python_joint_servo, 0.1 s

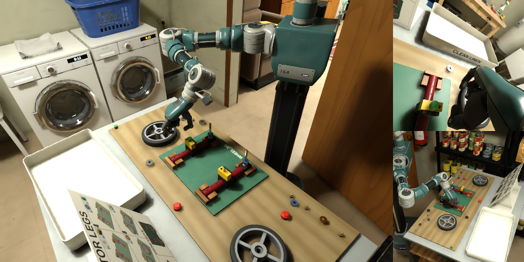R joints 81 73 -86 126 49 -92 97, 471 -302 107, 0 0 -100, 73 -69 0, 21, tips 17 21 107, 17 71 108, 7 43 69, -10 41 60, -22 40 54. Torso joints 684. Base. Camera 1060 118 703, -67 -39 -64, -47 88 -5
arm.servo_j([1.421, 1.271, -1.509, 2.207, 0.848, -1.614, 1.693])
arm.gripper.move(0.021)
arm.move_thumb(0.017, 0.021, 0.107)
arm.move_index(0.017, 0.071, 0.108)
arm.move_middle(0.007, 0.043, 0.069)
arm.move_ring(-0.010, 0.041, 0.060)
arm.move_little(-0.022, 0.040, 0.054)
torso.move(0.684)
base.move(0.000, 0.000, 0.000)

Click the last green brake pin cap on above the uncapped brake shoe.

arm.servo_j([1.405, 1.363, -1.487, 2.143, 0.851, -1.580, 1.654])
arm.move_thumb(0.017, 0.021, 0.106)
arm.move_index(0.017, 0.072, 0.108)
arm.move_middle(0.007, 0.044, 0.074)
arm.move_ring(-0.010, 0.041, 0.063)
arm.move_little(-0.022, 0.040, 0.056)
